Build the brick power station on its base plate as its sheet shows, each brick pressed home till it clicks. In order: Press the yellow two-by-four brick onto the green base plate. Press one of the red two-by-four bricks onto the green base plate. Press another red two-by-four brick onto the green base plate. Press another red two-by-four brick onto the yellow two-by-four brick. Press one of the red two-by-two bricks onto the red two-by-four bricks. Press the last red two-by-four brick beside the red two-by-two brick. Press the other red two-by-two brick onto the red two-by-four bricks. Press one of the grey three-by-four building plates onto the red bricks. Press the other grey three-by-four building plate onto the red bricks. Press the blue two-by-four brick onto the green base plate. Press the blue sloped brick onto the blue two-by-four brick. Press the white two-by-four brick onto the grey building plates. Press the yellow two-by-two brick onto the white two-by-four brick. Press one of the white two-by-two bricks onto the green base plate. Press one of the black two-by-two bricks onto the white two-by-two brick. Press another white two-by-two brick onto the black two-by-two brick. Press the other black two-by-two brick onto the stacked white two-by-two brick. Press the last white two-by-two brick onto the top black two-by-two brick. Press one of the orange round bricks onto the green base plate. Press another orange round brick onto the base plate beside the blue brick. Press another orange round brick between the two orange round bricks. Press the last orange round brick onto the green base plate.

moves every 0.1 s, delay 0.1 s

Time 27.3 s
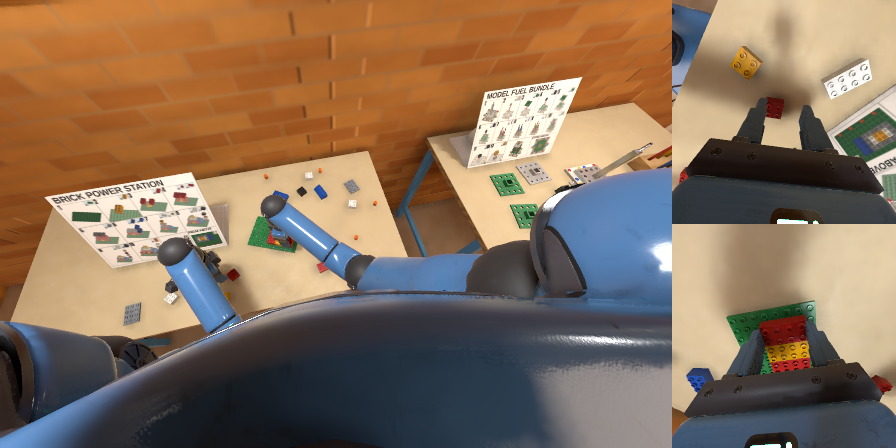C566 R452703327500600500483500401067e516644279 L397696291500600500431500572047e445653228

hold
R499499500
R499495500
R501490499500500500504
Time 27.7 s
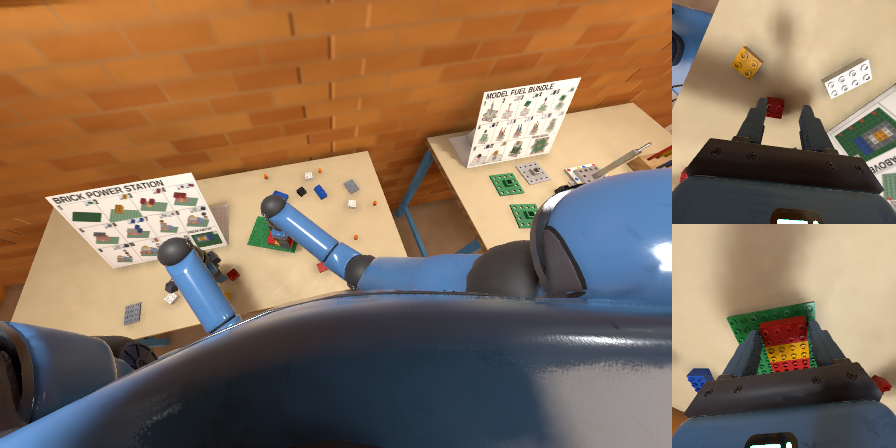C566 R452703328500600500483500401067e516644279 L397696291500600500431500572047e445653228

R507491495500505500500
R514494490500511500500
R526494482500519500500
R535493475500526500500
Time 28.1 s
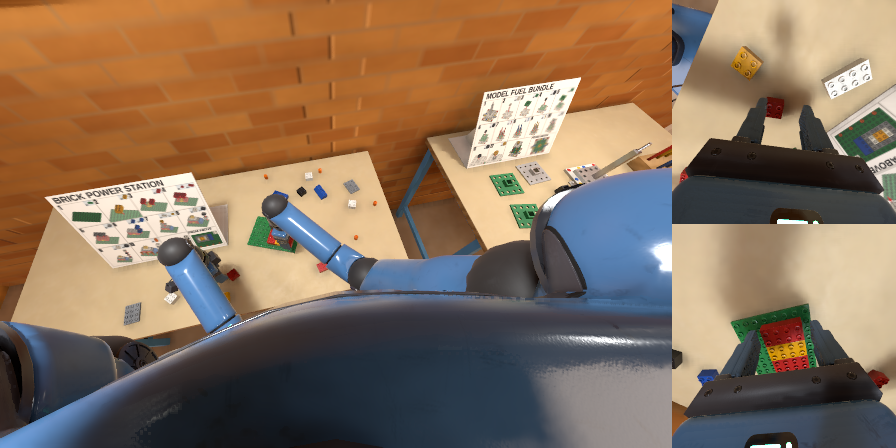C566 R457699324500600500472500404071e522647274 L397696291500600500431500572047e445653228

R539495472499529500500
R540497471499530500500
R540500471500530499500
R538503472500530499500
